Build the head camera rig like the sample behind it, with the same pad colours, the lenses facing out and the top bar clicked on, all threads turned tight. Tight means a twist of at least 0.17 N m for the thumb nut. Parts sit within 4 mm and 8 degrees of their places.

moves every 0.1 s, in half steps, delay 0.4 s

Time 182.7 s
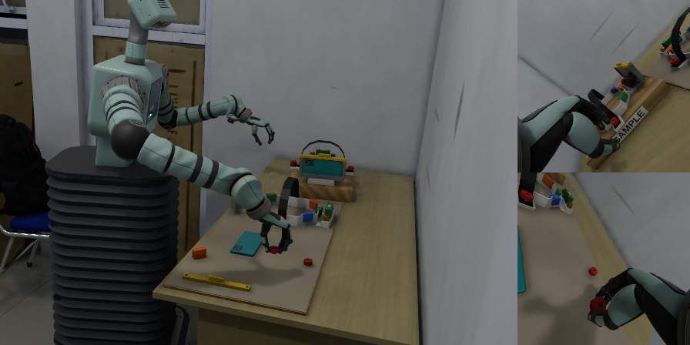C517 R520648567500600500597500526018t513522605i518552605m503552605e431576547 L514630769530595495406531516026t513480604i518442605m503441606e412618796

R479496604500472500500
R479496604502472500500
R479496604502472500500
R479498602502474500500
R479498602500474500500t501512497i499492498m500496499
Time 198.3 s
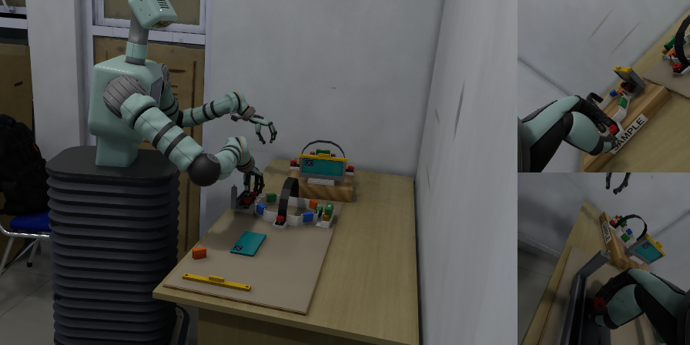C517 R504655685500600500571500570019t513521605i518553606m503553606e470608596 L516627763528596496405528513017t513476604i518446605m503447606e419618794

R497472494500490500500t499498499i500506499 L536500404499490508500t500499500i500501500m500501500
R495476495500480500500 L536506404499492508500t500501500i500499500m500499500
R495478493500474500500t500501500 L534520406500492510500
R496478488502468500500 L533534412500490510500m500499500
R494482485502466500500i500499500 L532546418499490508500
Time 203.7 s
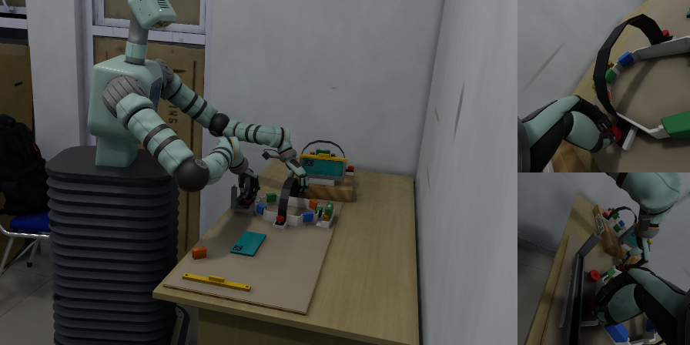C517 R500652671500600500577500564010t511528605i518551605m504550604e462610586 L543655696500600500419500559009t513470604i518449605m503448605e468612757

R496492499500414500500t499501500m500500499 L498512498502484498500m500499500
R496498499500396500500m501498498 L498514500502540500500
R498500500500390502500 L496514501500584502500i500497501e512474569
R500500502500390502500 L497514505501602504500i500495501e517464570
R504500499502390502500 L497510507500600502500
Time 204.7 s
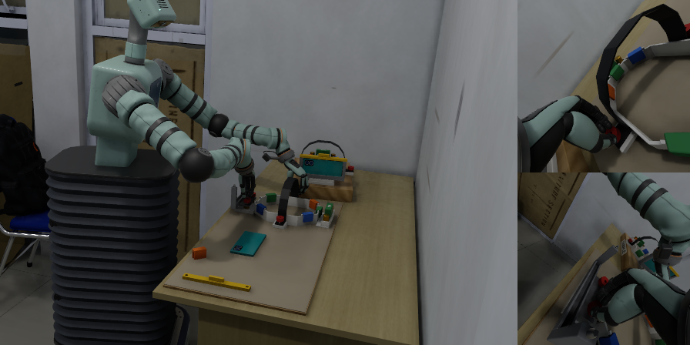C517 R499651671500600499532501595011t513527604i518551605m504552605e468598581 L543655696500600500414500552010t512472605i517452604m503448605e468612757

R496512499498586500500m499503502e474518474 L498500498502400500500
R496512499500604500500e467538481 L500508498502436498500i500503499
R496512501502608500500t502501500m500503502e461564498 L500516500502484498500
R496510503502612502500t502505499i500497499m500501501 L500514502500540500500
R498510502502612502500t503509497i500494498m500499500 L496512503500586502500
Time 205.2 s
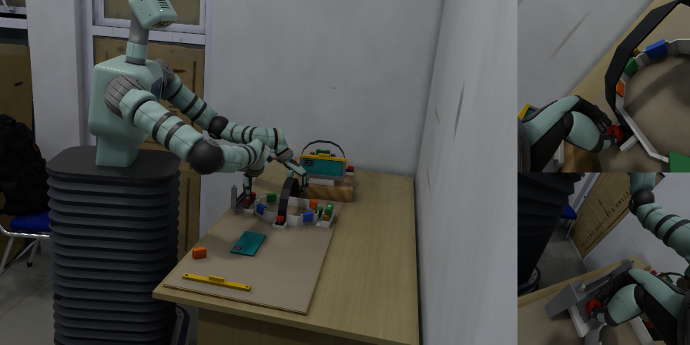C517 R500652671501600500498500600011t512527604i518551605m504550604e471595583 L543654696499600500401499512013t513473605i518446606m503449605e467615751

R498510502502612500500t503511497i500493498m500498500 L496512503500604502500t499499500i499500500m500498502
R500508502502604500500 L496510503500600502500
R498496500500564500500 L496498503500562500500m501498502
R498484500500516500500t503509497 L498488502500516500500m501497503
R498484500500460498500t502505498i499495498m500501500 L498488500500460502500
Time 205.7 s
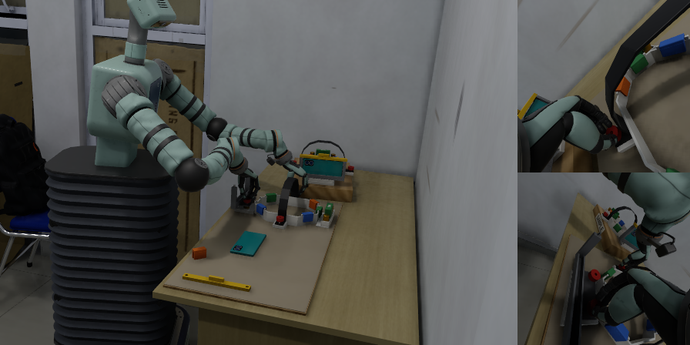C517 R500652671500600499583500556009t511529604i518551605m503551603e463610586 L543655696500600500401500516011t513473604i518448605m503450604e467614752

R498488498500416498500t502503499i499497499m500502501 L498494498500416500500
R496494499502396500500t500493502i500504501 L497498496500398498500m500500499
R496498499502392502500 L497498496500402498500m499501499
R498500498500390502500m500501501 L498508498502438500500
R500498498502392502500 L498516500502484500500
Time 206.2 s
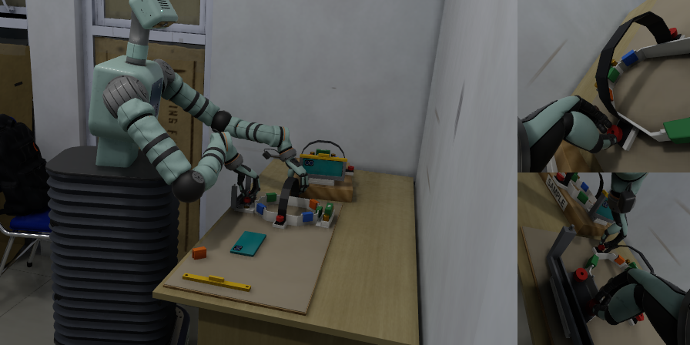C517 R500651671500600499597500524001t513534602i518547604m503549604e460618593 L543654697499600501412499548012t512472605i517449605m504448606e469610758

R502498500502394502500e534450511 L497514505500540500500
R502498502502400500500 L494512503500584502500i501500500
R501506504502436502500 L495512505500604502500t500501500
R501514504502486502500 L497510505500600502500
R502512500500542500500 L497498505500562500500
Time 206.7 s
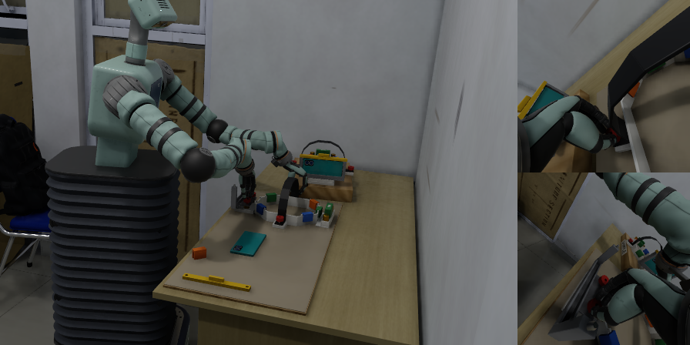C517 R499651670500600499531501595011t513528604i518551605m503552605e468597581 L543655696500600500401500486011t512473605i517449605m503449604e467616746

R501512496498586500500e478514473 L496488503500514500500m501499502
R497512496498604500500m500502502e466538479 L500490500500460502500m501499502
R498512498500608500500 L502496498500418502500m501500500
R498510498502610500500 L502498498500398498500m500500499
R500510498502612500500i500500501m500502503 L500500498500400498500e496526434
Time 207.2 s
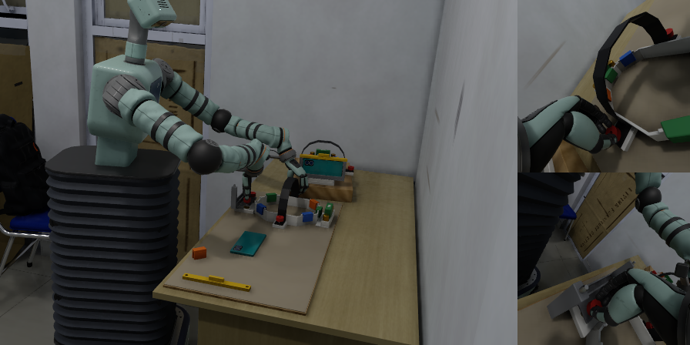C517 R499652671501600500498500600011t513527604i518551605m504550604e471595583 L543655696500600501419500558012t513473604i518448605m503449605e470608759

R500510498502612500500t499499501m500503503 L500508498502438498500
R500508498502604498500 L500514500502486498500
R498496500502564498500i500499500 L498512500502540500500
R498486500500518500500t498498500m499504503 L496512501500584502500m499499501
R500486500500460500500 L496512501500604502500t500499500m499499502
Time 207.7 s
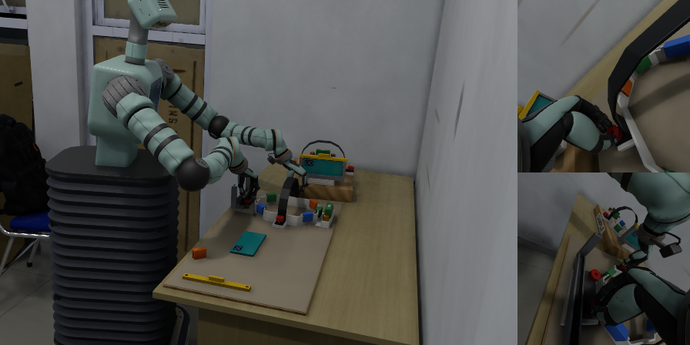C517 R500652671500600499583501556010t513528604i518552605m504550604e463609586 L543654696499600499400499494012t513473604i518449605m504448605e468614749

R500492498500414500500m500499500 L496510503500600502500i499499501
R500496498502396500500t501500500m500498499 L496498503500562502500
R500498498502392502500m500498498 L496488503500514500500i500498501
R498498498502390502500 L496490501500460500500m500498502
R498498498502392500500 L496494501500418502500m500499500
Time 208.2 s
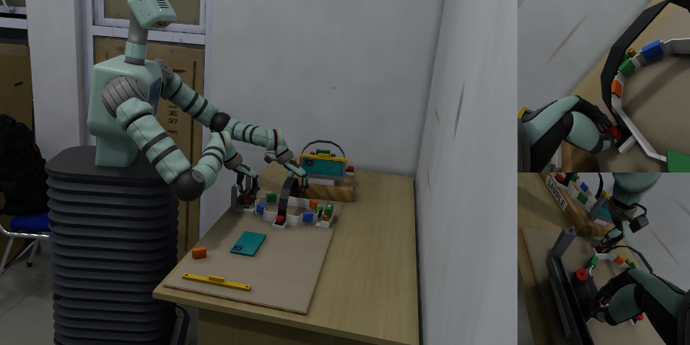C517 R500651671500600499597500524013t512527605i518551606m503554607e460617593 L543655696500600500407500536011t512473604i518450605m503449604e470610757

R500496498502394500500e534452511 L498498500500398500500i500500499
R500496500502400500500i500501500 L500500498502400498500m500500499
R498496502504436501500 L498508498502438498500
L498514500502486500500
L496512501502540500500
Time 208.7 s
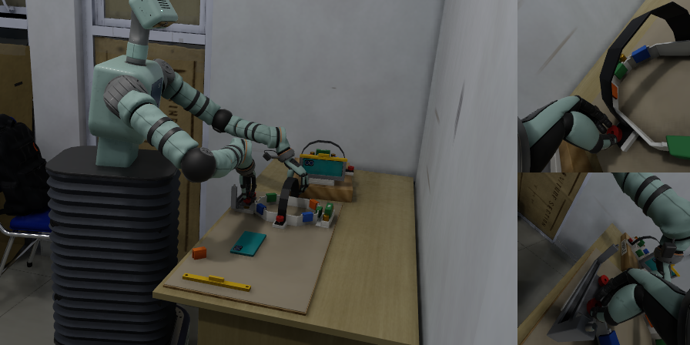C517 R499652670500600498541501591012t513527605i518551606m503551605e468597581 L543654696499600500408499540012t513472604i518448606m503448606e470609758

L494512501500584502500e507472560
L494512503500604502500t500501500i500501501m501499502
L497508505500600502500
L498498502498562500500
L498488502498516500500t500502501m500498503
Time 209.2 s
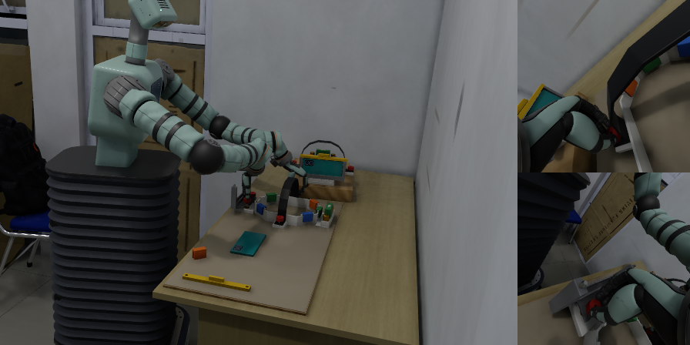C517 R499651670500600501484499599012t513527605i518552606m503551605e472595585 L543655696500600500400500497011t513472604i517448605m503449604e469612751

L496488501500460502500m500497502
L496494501500416500500
L498498498502398498500t500499500m500500499
L500498498502402498500
L500498498500438498500
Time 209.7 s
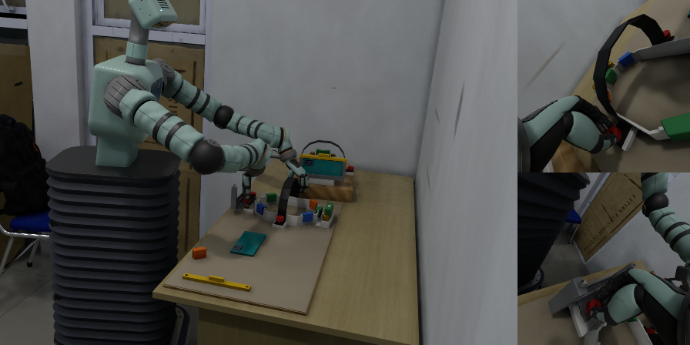C517 R500652671500600501484499599012t513527605i518552606m503551605e472595585 L543654696500600500418500558011t513473604i517449606m504449606e471605761

L498498498500478500500
hold
hold
R498506502 L498506500
R498516502498508498500 L498516500502508498500
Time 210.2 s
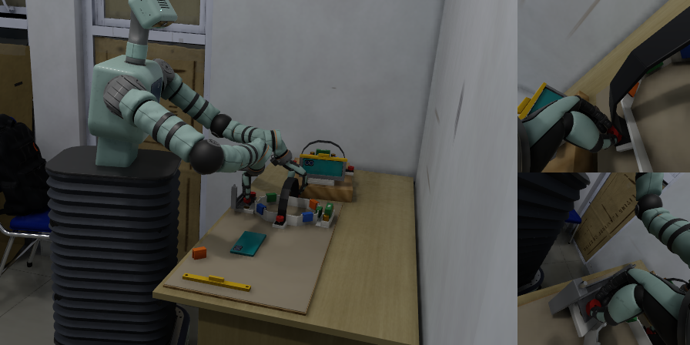C517 R499651671500600501484499599012t513527605i518552606m503551605e472595585 L543654696500600500401500488012t513473605i517449606m504448606e470611750

R498514500498546498500 L496514501502546500500
R500514498498586500500 L496512501500584502500i500499500
R498512498500604502500t500501500e469538480 L496514503500602502500
R498512500500608502500m501501502e460568500 L497510505500600502500t500501499i501500499
R500512500502608500500i500499499e461582522 L499500504500562502500
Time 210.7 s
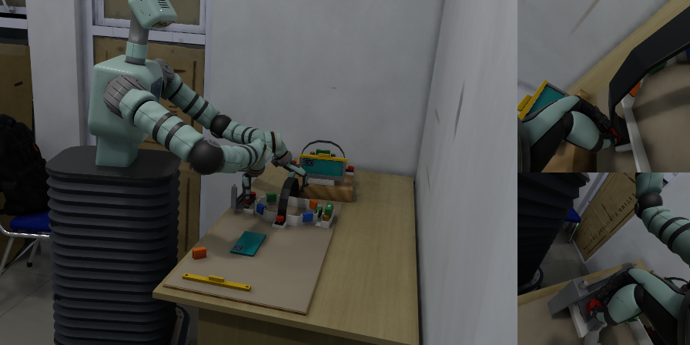C517 R500652671501600500486500599012t513526605i518552606m503551604e472595585 L543655696501600500401501486011t513473605i517449606m504449605e470612749

R500512498502610498500t502501500 L498488502500514502500
R498512498502610500500m500501503 L498488500500460502500m499500502
R498508500502604500500m500502503 L500494500500416500500
R496498501500564500500 L500500500500398500500t500500501m500501500
R494486501500516500500 L502500500500402498500m500500499
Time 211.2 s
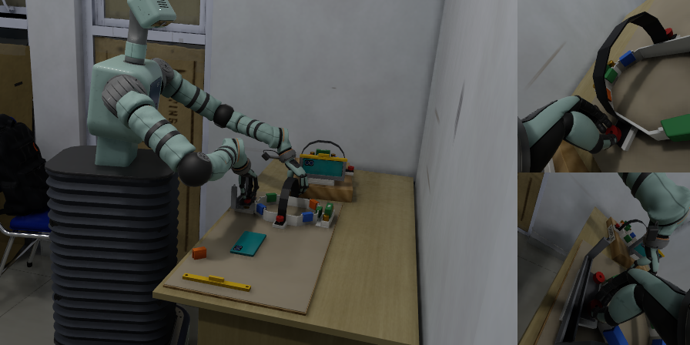C517 R500652671500600499563501578012t511527605i518552606m504551604e464605583 L543655696501600501418500557011t513472604i518448605m504449604e472604761

R496488499500460500500m499502502 L500506498502438498500e501514451
R498494498500414500500m499500500 L496514499502484498500
R498496498500394500500m500499499 L496510499502540500500i499500501
R498498498500390502500m500499498 L496510501500584502500t501500500
R500500500500390502500 L496510503500604502500m501501500
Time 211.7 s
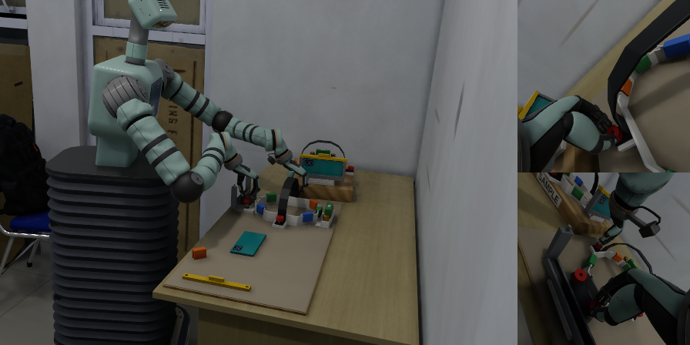C517 R500652671500600499599500510011t513527605i518551605m504552606e458621597 L543654696499600500400499503012t512473604i518448605m503449606e471610752

R502500500500392502500 L496510503500600500500
R504500497500392502500t499500500 L496498503500562500500
R504498497502400502500e528478528 L496488503500514500500
R500504500504438501500 L496488501500460500500
R496512503502484502500 L496494499498418500500
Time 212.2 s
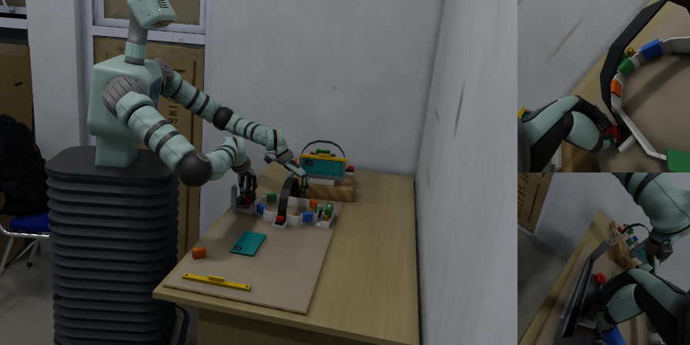C517 R499651671500600498559501581011t513528605i518551605m503552606e466601581 L543655696500600501404500526012t512472604i518448606m503448605e472605759

R494512499498542500500 L498498498498398500500
R494512499498586500500m500502502 L500500498500400498500e502526433
R496512499500604500500t502500500m500502502e469538480 L500508498502438498500
R496512501502608500500i500501501e462568500 L502514500502486500500
R496512501502610500500t503500500m500503503 L500514502502540500500
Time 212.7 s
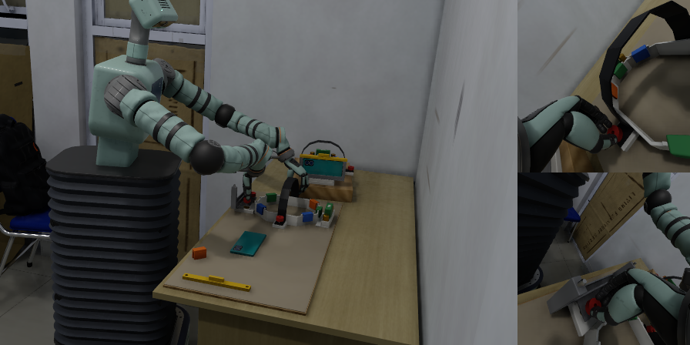C517 R500652671500600500486500599010t513527605i518551605m503550604e472595585 L543654696500600501408499540012t513473605i517448606m504448605e472604760

R496512503502612500500t503500500 L496514503502584502500i501498500
R499512504502612500500t503499500 L494514503501604504500
R498508502502604500500t503499500m501503503 L497512505501600504500m499499501
R498496502502564500500 L499500506500562500500i501497501m499499501
R498486502500516500500 L499490504500514500500
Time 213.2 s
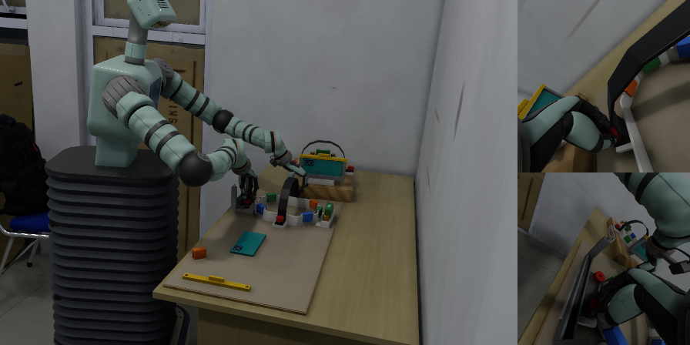C517 R500652671501600499562501578011t511528604i518552605m503551604e465605583 L543655696501600500400501491010t513473605i517450605m504450605e472607754

R498486500500460500500t500500501m500503503 L498490500500460502500
R496492499500416500500t499500500m499500500 L498492498500418500500
R495496497500396502500m499498498 L497496496500398498500i499501500
R495498497502392502500t499500500 L497500496500400498500e502526433
R498498498502390502500t499500500 L500508500502438498500m501500500
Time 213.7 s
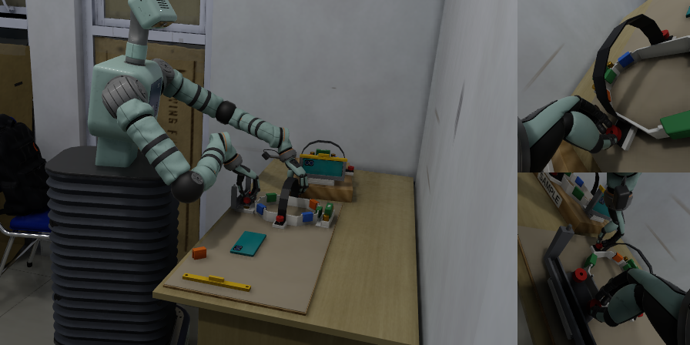C517 R500651671500600499599500512012t514527604i518552606m504553606e459621597 L543654696500600501419500558012t513473605i518448605m503449605e474601763

R500498498502392502500 L500514500502486500500
R502498500500394502500 L496514503500540500500
R504500501502400502500 L494512503500584502500m500499501
R503506504504436501500 L494512503502604502500
R501514504502484502500 L494510503500600502500t499501500
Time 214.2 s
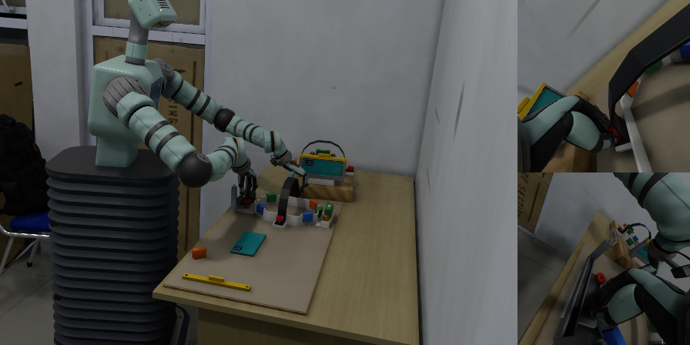C517 R499651671500600498559501581012t513527604i518552606m503552605e466601581 L543654696500600500401500489012t513473605i518448605m503448605e473606752

R500514498498542500500e488512488 L497498505500562500500m500498502
R499512496498586500500e476518473 L498488502500516500500m500498503
R498512498500604500500e467540481 L500490500500460502500m500498502
R496512499500610500500m500501502 L500494498500416500500m500500501
R498512498502612500500 L502498498500398498500m500501499
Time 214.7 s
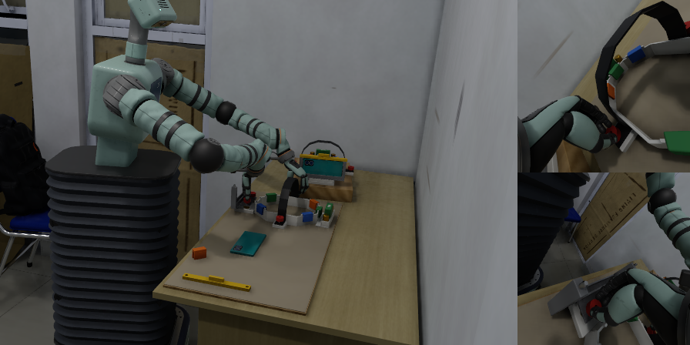C517 R500652671500600500486500599012t513527604i518552606m503550604e472594585 L543655696500600501415500552010t513471604i517448606m503450604e474600762

R498510498502610498500m501501503 L502500498500402498500
R498510500502610498500i500499500 L500508498500438498500
R498508500502604498500t500499501i500499499m500502503 L500514500502484498500
R496498501502566500500m500502503 L498514502502540500500e502486526
R496486503500516500500 L496512503500584502500
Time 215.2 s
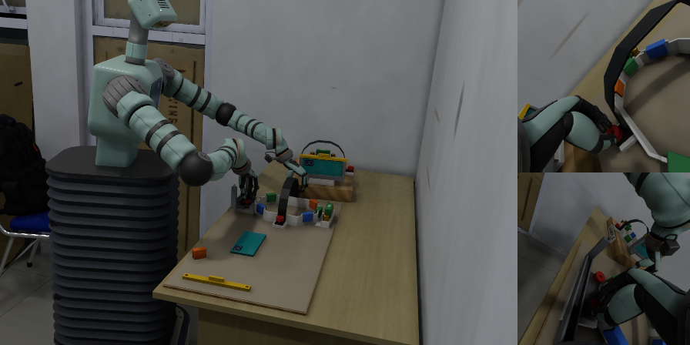C517 R500653671500600499570501571011t512528604i518552606m503551604e465605583 L543654696499600500401499512012t513473604i517448605m503448606e474603758

R500488502500460500500 L494512503501604504500
R502494500500416500500m500499500 L494510503500602502500m500498502
R499498496500396502500m500499499 L496498503500562500500
R497498496502392502500m500499498 L496488503500514500500t499501501
R498496498502390502500 L496490501500462500500m500497503
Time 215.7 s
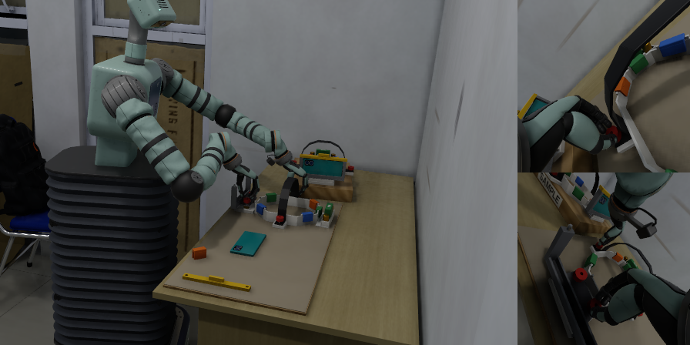C517 R499651671500600499599500512012t513527605i518551605m504553607e459620597 L543655696500600500401500516011t513473604i517448605m503450604e474602758

R498496498502392502500t500500499 L498494500500418500500m500499501
R500496498502392502500 L498498500500398498500m500500499
R502496500504400499500e531478530 L500500498502400498500m500501499
R502494502504438499500 L500508498502438498500m500501499
R498496502502476502500 L498514498502484498500
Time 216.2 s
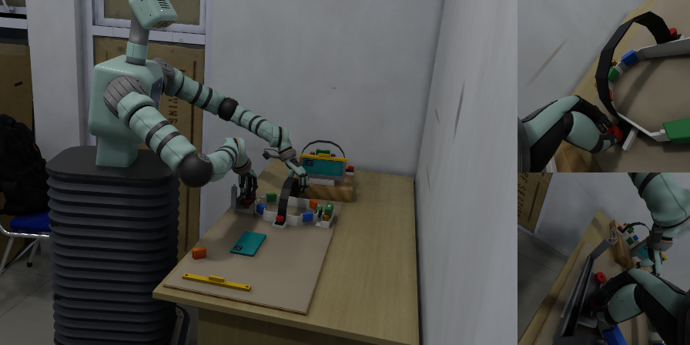C517 R499652671500600498550502586012t513527605i518551605m504551605e466601581 L543654696499600501412499548013t512473605i517448605m503448606e475598763

L496510501500540500500e500486524
R498498502 L494510503500584502500t501500499e501472550
L496512503500604502500t502500500e501468550
L496508503500602502500e505468534
L496496503500564500500e505476518
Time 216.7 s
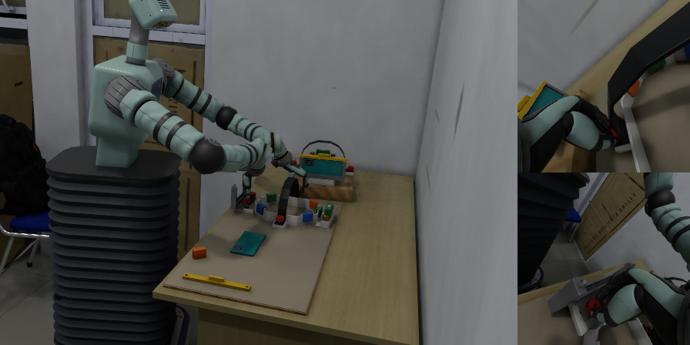C517 R500652671501600500485500599012t513527604i518551605m504552605e472594585 L543655696500600500401500486012t512473605i517449605m504448605e475604753

L498486502500514498500t501501500i501501500m500502500
L496488501500460500500i501502500
L496494499500418500500i500501500
L498498498500398498500t499500500m500499500
L500498498500400498500m500499500
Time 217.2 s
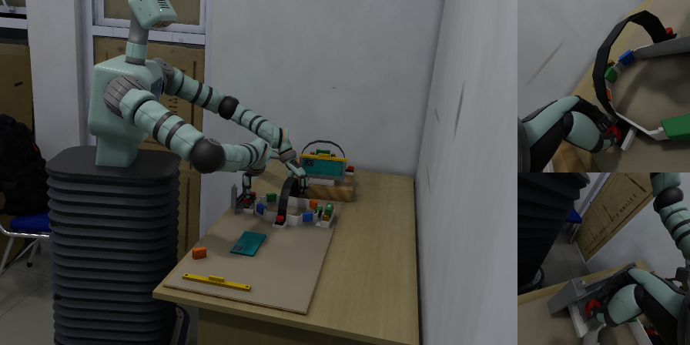C517 R500652671500600500484500599012t513527604i518551605m504552605e472594585 L543655696500600501418499557012t513472604i517448605m503448605e476595763

L500498498500438498500
L498498500502478498500
hold
hold
R496508501 L498508498
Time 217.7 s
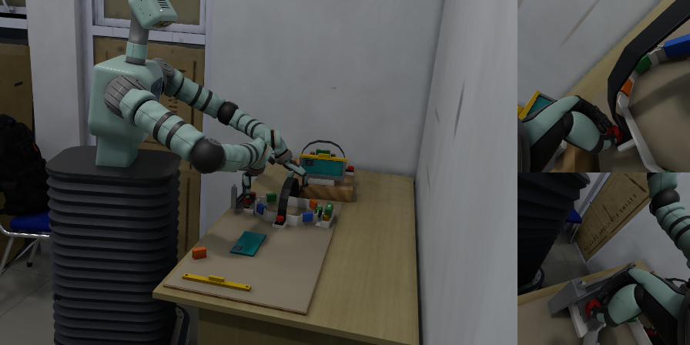C517 R500651671500600500484500599012t513527604i518551605m504552605e472594585 L543654696500600500400500494012t513473604i518449605m503448605e476601755

R498516498500510498500 L498516498500508502500
R498512498498548498500 L496512501498546502500
R498512498498586500500t500500501e478514475 L496512501498584502500i500499500e499476551
R498512500500602500500e467540481 L496512501500604502500t501500500
R498512500502608500500t502499501 L496510503502600502500
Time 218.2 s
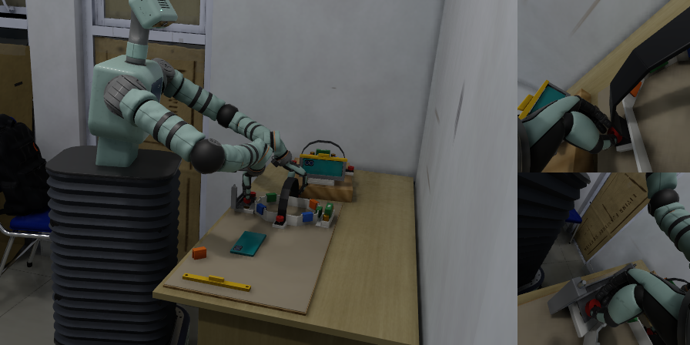C517 R500652671500600500484500599012t513527604i518551605m504552605e472595585 L543654696501600500401501484012t513473604i518449605m503448605e476602753

R498510500504610499500i500500501m499498500 L499498504500562500500m500502499
R500510500502610500500t503498501m499497500 L498488502500514502500
R500510500502610498500t503498501 L498488500500460502500
R498508500502604498500t503498501m500497500 L500494500500416500500
R496496501500566498500 L500498500500398500500
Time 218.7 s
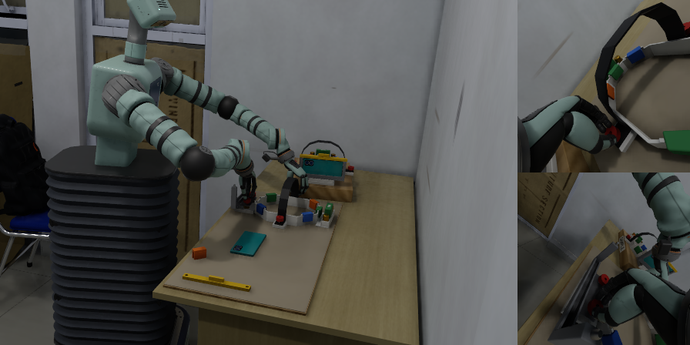C517 R499653671501600498546501589011t511528604i518552605m504553605e466601582 L543655696500600500411500545012t512473604i517449605m503447606e476595762

R496486501500516498500 L502498500502402498500
R498486498500458498500m501497499 L500506498502438498500
R496492499500414500500t499500500 L498512498502484498500
R496496499500396500500m500501500 L496510499502540500500
R498500498500392502500 L496510501500584502500e499476547
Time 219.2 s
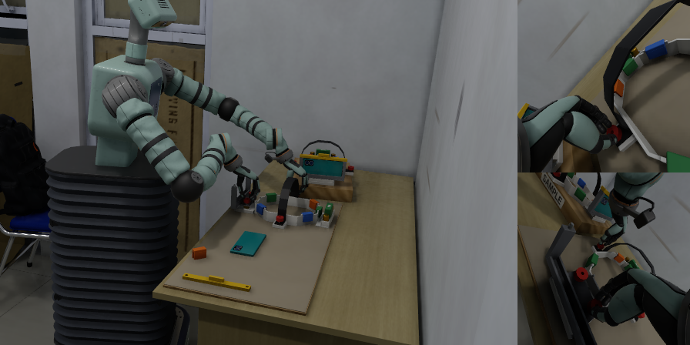C517 R500652671500600499599500510012t513527604i518552606m503552606e458621597 L543654696499600499401499512012t513473604i517448605m503449605e476598759

R500500500498390502500 L496512503500604502500m500501500e501466548
R504500499500390502500 L496508503500600500500i501501500
R504500497502392502500e536450511 L496496503498564498500t501502501m501501500
R504498497502400502500 L498488502498516500500i500502500
R500504500502436502500 L496488501500460500500t500503501m501502500
